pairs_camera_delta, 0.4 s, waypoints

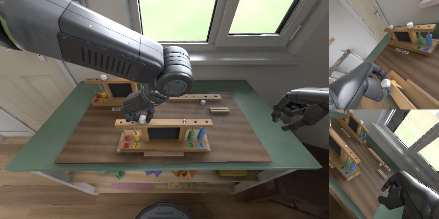R 327 36 328, 0 69 73, -27 -70 66, 5, tips 15 32 125, 16 61 125, 6 44 74, -10 40 66, -21 39 60. L -75 30 398, 1 69 72, 94 25 -24, 21, tips 16 -29 125, 24 -64 126, 6 -65 125, -10 -41 65, -22 -39 59. Base. Head 0 37. Camera 487, 0 -69 -72

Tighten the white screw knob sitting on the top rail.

R: position x=-1 y=+0 z=-1 rotation rx=+0.0 ry=+0.1 rz=+0.0 thumb thumb_x=+0 thumb_y=+0 thumb_z=+0 index index_x=-1 index_y=+0 index_z=+0 middle middle_x=+0 middle_y=+0 middle_z=+0 ring ring_x=+0 ring_y=+0 ring_z=+0 little little_x=+1 little_y=+0 little_z=+0 | L: position x=+0 y=+0 z=+0 rotation rx=+0.0 ry=+35.9 rz=+37.9 grip=-16 thumb thumb_x=+1 thumb_y=-19 thumb_z=-6 index index_x=-2 index_y=+9 index_z=-3 middle middle_x=+0 middle_y=+9 middle_z=-3 ring ring_x=+0 ring_y=+0 ring_z=-4 little little_x=+1 little_y=-1 little_z=-3 | base forward=+0 left=+0 turn_left=+0.0
